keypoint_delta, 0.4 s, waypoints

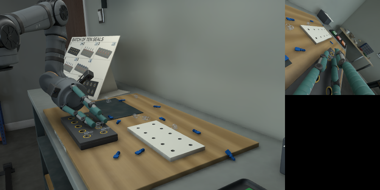R -133 222 634, 64 22 -74, 12 -98 -19, 27. Base. Camera 278, -1 25 97, 100 4 0

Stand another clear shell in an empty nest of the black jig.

R500500500498515503502485497 B500500500
